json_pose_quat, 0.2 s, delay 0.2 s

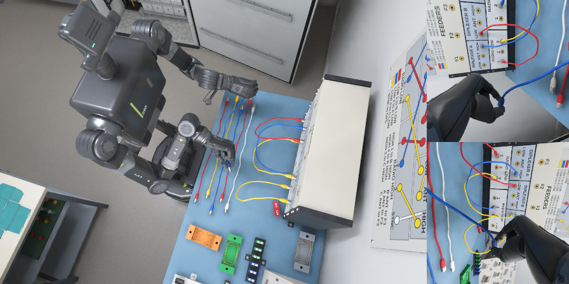R 399 -117 173, 38 -67 -63, 88 47 3, 2, tips 14 35 125, 16 59 126, 7 45 63, -10 43 57, -22 42 52. L 409 235 175, 35 69 -64, -90 43 -3, 3, tips 14 -34 124, 16 -58 126, 7 -45 64, -10 -42 57, -22 -42 52. Base. Camera 529 -346 1150, -21 29 -93, 95 29 -12
{"right": {"position": [0.399, -0.117, 0.173], "rotation": [0.375, 0.469, 0.772, -0.208], "gripper": 0.002, "thumb": [0.014, 0.035, 0.125], "index": [0.016, 0.059, 0.126], "middle": [0.007, 0.045, 0.063], "ring": [-0.010, 0.043, 0.057], "little": [-0.022, 0.042, 0.052]}, "left": {"position": [0.409, 0.235, 0.175], "rotation": [0.368, -0.489, 0.761, 0.215], "gripper": 0.003, "thumb": [0.014, -0.034, 0.124], "index": [0.016, -0.058, 0.126], "middle": [0.007, -0.045, 0.064], "ring": [-0.010, -0.042, 0.057], "little": [-0.022, -0.042, 0.052]}, "base": [0.000, 0.000, 0.000]}

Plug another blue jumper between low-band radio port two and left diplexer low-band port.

{"right": {"position": [0.428, -0.024, 0.180], "rotation": [0.401, 0.339, 0.838, -0.150], "gripper": 0.000, "thumb": [0.016, 0.051, 0.120], "index": [0.018, 0.043, 0.120], "ring": [-0.010, 0.043, 0.056], "little": [-0.021, 0.042, 0.051]}, "left": {"position": [0.453, 0.245, 0.188], "rotation": [0.400, -0.360, 0.828, 0.158], "gripper": 0.000, "thumb": [0.016, -0.050, 0.119], "index": [0.018, -0.042, 0.119], "middle": [0.007, -0.045, 0.063], "ring": [-0.010, -0.043, 0.056], "little": [-0.021, -0.042, 0.051]}}
